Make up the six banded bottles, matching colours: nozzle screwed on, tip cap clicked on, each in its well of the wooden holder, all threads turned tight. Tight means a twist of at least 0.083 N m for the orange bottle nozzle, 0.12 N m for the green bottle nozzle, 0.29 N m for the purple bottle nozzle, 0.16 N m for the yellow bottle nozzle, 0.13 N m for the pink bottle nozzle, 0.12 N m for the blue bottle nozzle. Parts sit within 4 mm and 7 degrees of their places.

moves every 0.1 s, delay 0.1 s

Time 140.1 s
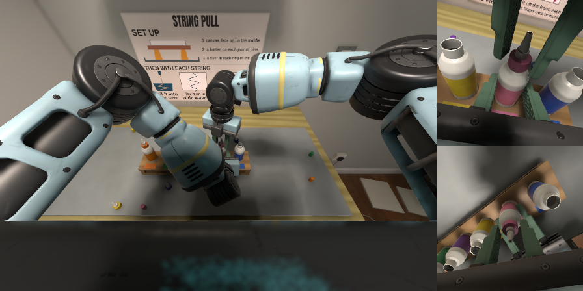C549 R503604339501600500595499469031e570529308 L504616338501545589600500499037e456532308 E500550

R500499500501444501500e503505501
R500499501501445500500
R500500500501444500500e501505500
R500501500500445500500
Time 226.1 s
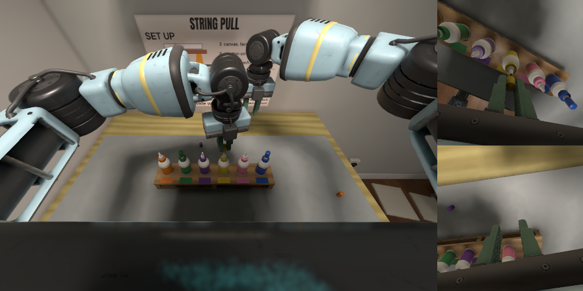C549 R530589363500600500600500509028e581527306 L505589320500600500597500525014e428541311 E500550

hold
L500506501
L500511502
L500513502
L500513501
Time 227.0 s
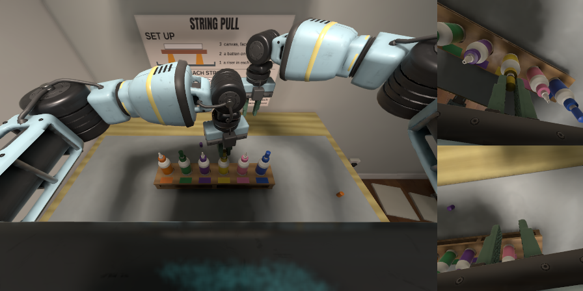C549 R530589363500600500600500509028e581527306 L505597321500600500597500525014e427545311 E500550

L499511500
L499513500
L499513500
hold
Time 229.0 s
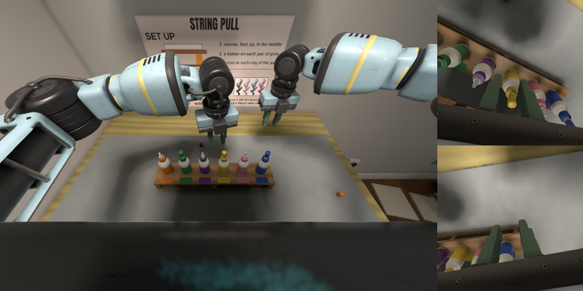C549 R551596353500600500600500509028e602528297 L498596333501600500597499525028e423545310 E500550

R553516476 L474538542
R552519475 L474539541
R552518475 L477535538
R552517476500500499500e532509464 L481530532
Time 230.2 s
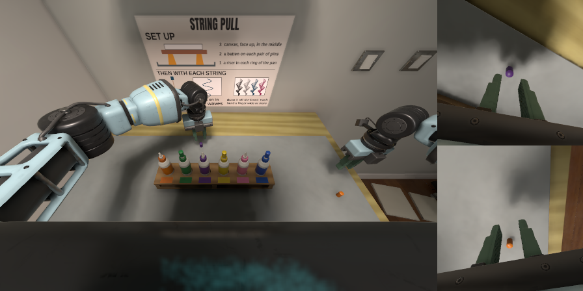C549 R618619319500600500600500509028e641542250 L481623362501600500597499525028e423558309 E500550

R526507489
R517506492
R508503497
hold
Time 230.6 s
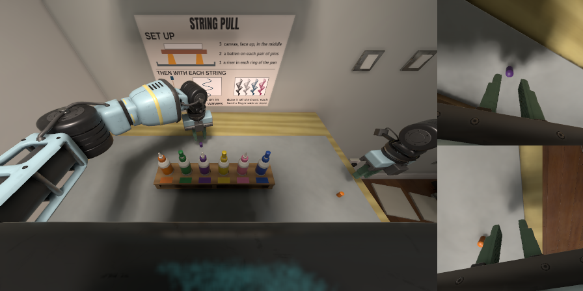C549 R630622313499600500600501509028e643545241 L481622362501600500597499525028e423557309 E500550

hold
hold
hold
L500506500
L499512500500500501500
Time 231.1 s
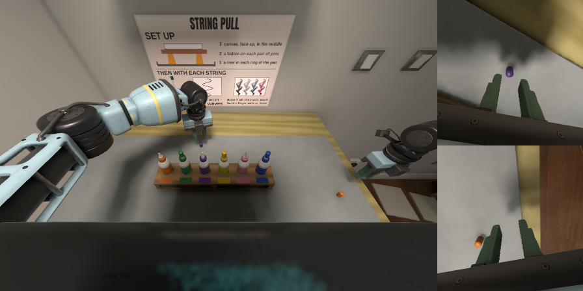C549 R631623313500600500600500509028e644545241 L481622362501600500597499525028e423557309 E500550

L499518499
L499521500
L500520500
L500515500
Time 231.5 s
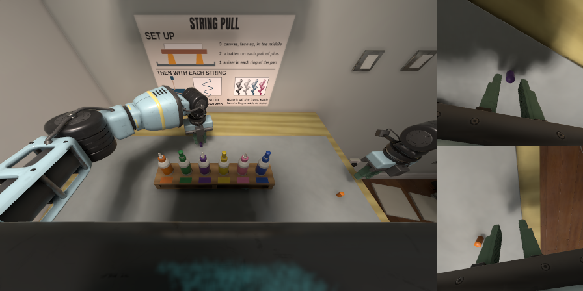C549 R631623313500600500600500509028e643545241 L481629361500600500597500525028e424561309 E500550

L500508500
L500505500500500500472
hold
hold
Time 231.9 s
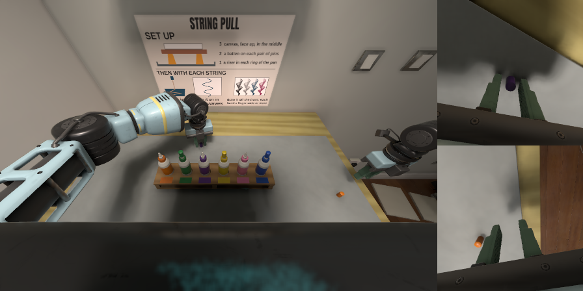C549 R631622313500600500600500509028e644545241 L481634361500600500597500525024e425563308 E500550

hold
L500499499
L500493497
L501485494
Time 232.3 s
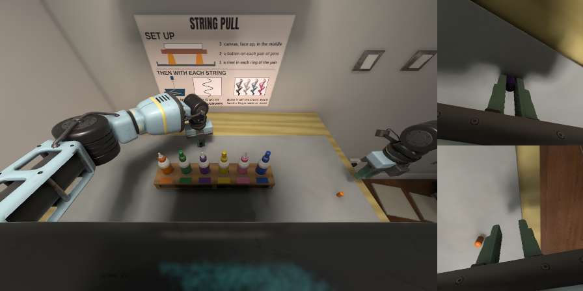C549 R631623313500600500600500509028e643545241 L481634361500600500597500525014e425563308 E500550

L503476487
L504470478
L506463470
R500500499 L506459465
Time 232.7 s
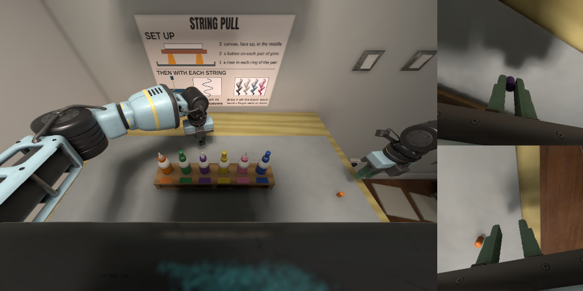C549 R631623313500600500600500509028e643545241 L482622354500600501597500525014e420558308 E500550

L507456462e484476498
L507455462e487475498
L507456462
L507459463
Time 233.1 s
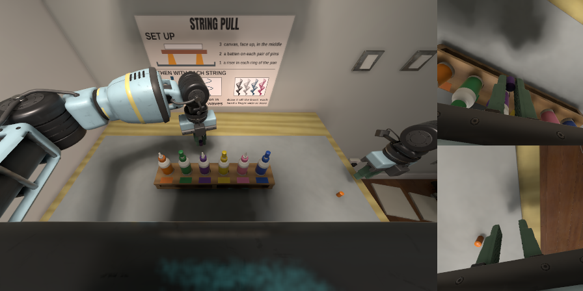C549 R631623313500600500600500509028e644545241 L484603339500600501597500525014e413549308 E500550

L507466465
L506475469
L505486476
L504493484499500499500
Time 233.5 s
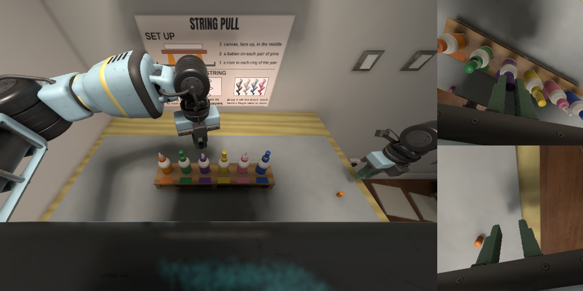C549 R631623313500600500600500509028e643545241 L487590324499600501597500525014e411542307 E500550

L502498492
hold
hold
L500500500
L500501500
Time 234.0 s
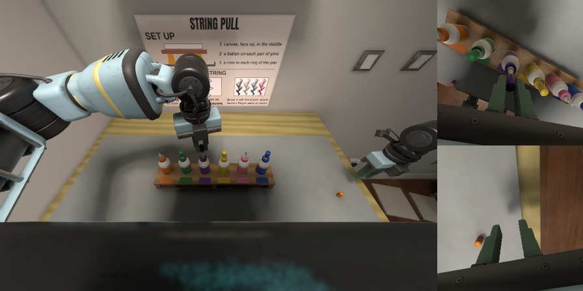C549 R631623313500600500600500509028e644545241 L487589321500600500597500525014e410541307 E500550

L499505501
L499510502
L500513502
L500514501
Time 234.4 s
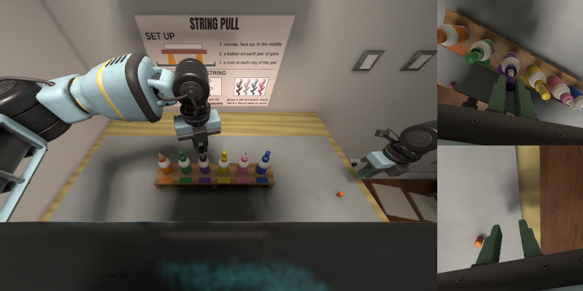C549 R631623313500600500600500509028e644545241 L487592322500600500597500525014e410543307 E500550

L500513500
L500511500
L500510500
L500510500
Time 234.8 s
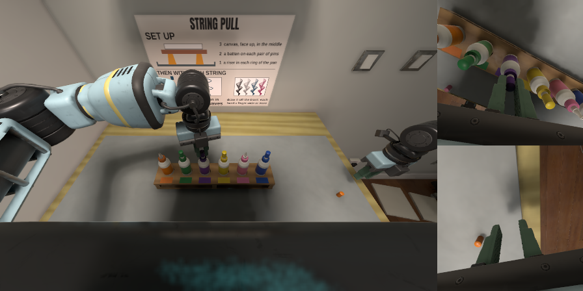C549 R631623313500600500600500509028e644545241 L487597322500600500597500525014e410545307 E500550

L500512500
L499514500
L499514500
hold
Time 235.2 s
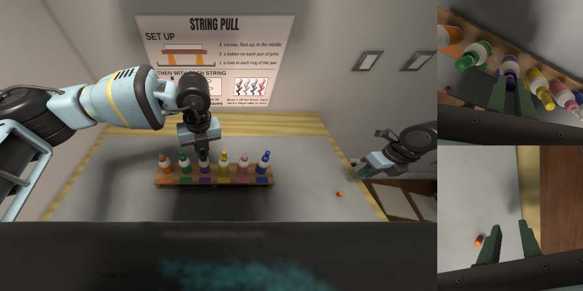C549 R631623313500600500600500509028e643545242 L488598323501600501597499525014e410546308 E500550

L499512499
hold
hold
L499506499
L499501499499500501514
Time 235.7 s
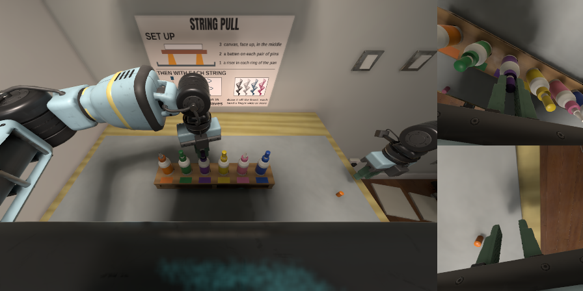C549 R631623313500600500600500509028e643545241 L488598322501600501597499525014e410547308 E500550

L499500500
hold
hold
L500498500
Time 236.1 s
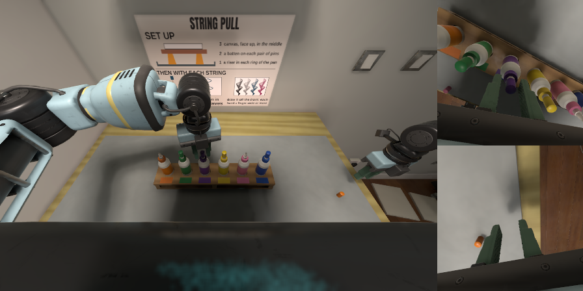C549 R631622313500600500600500509028e644545241 L487598322500600500597500525028e410546307 E500550

L500492500
L500485499
L497482493
L494485486
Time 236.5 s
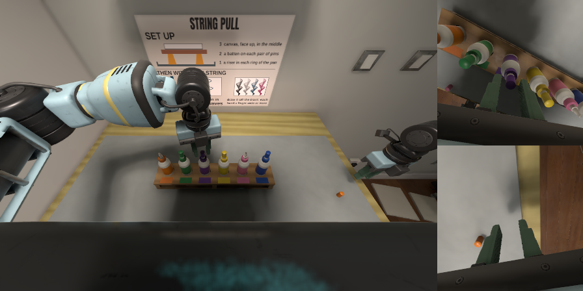C549 R631623313500600500600500509028e644545241 L487595322500600500597500525028e410544307 E500550

L489497474
L484511463e481503493
L481527460
L482539460
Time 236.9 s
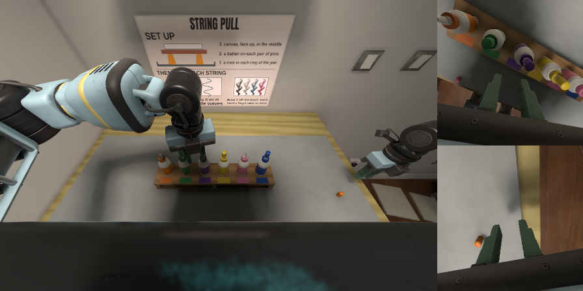C549 R631623313500600500600500509028e643545241 L482593311500600501597500525028e405543305 E500550

L483545461
L483545462
L485540466
L488533472499500500500
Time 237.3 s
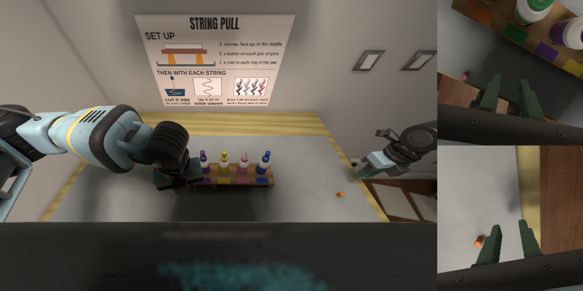C549 R631623313500600500600500509028e644545241 L475611294500600501597500525028e397554301 E500550

L491524480
L494515488
L497507495
hold
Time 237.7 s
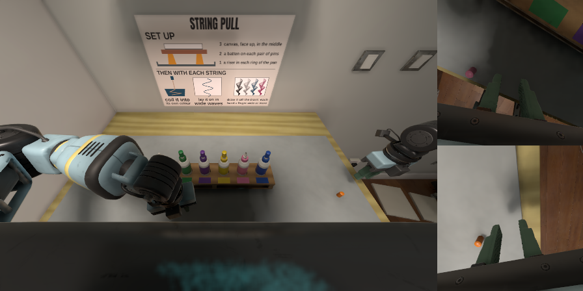C549 R631622313500600500600500509028e644545241 L470622285500600500597500525028e393561298 E500550

hold
hold
B498502500
B494509500
L500500499 B489517500
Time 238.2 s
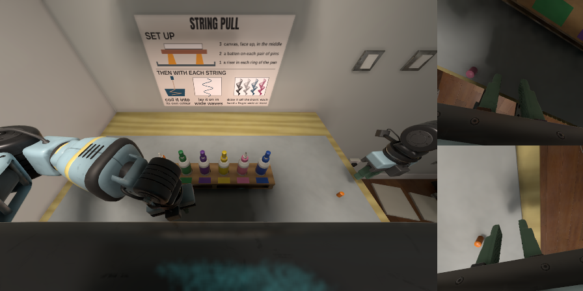C549 R631623313500600500600500509028e643545240 L470622285500600500597500525028e393562297 E500550

B485524500
B483527500
B484527500
B487522500
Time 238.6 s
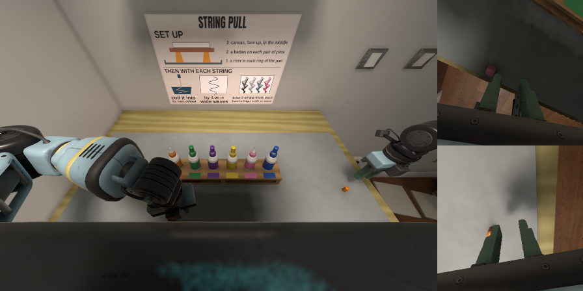C549 R631622313500600500600500509028e644545241 L470622285500600500597500525028e394562298 E500550

B492513500
hold
hold
hold
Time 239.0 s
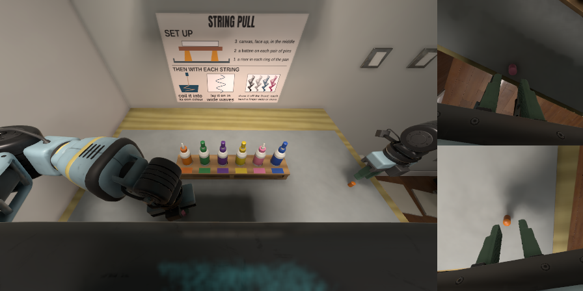C549 R631622313500600500600500509028e644545241 L471622285500600500597500525028e394562298 E500550

hold
hold
hold
hold
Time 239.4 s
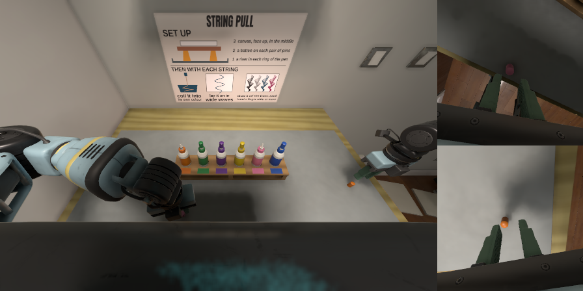C549 R631623313500600500600500509028e644545241 L470622285500600500597500525028e394562298 E500550

hold
hold
hold
L499505501
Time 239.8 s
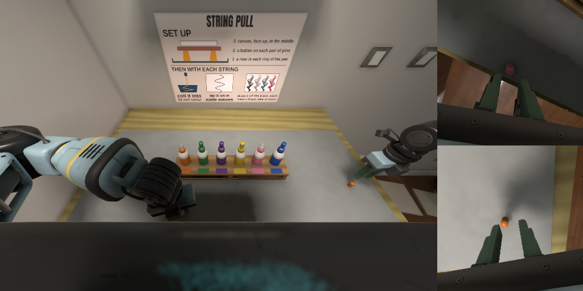C549 R631623313500600500600500509028e643545241 L470622285500600500597500525028e393562298 E500550

L498511502
L498517502
L498521502
L499519501
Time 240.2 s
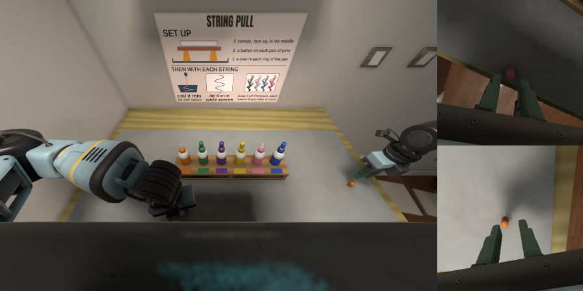C549 R631623313500600500600500509028e643545241 L470627285500600500597500525028e393564297 E500550

L500514500
L500508500
L500504500500500500472
hold
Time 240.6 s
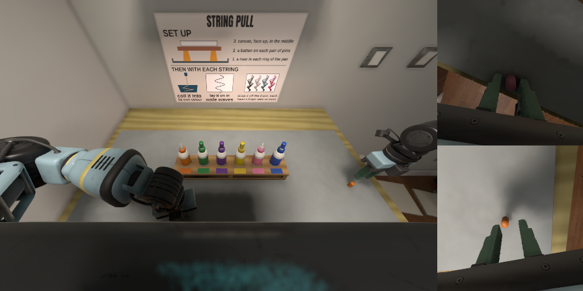C549 R631623313500600500600500509028e644545241 L470633286500600500597500525028e393567296 E500550

hold
hold
L501499500
L504493502
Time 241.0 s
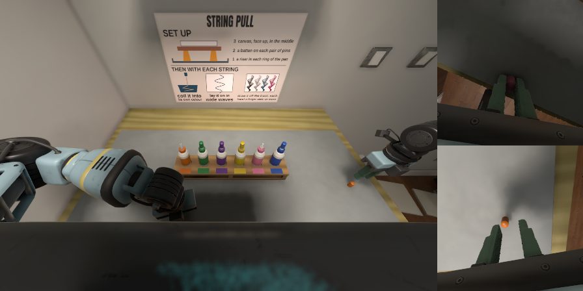C549 R631623313500600500600500509028e644545241 L470633286500600500597500525014e393568296 E500550

L508486506
L518480513
L529476520
L537473525
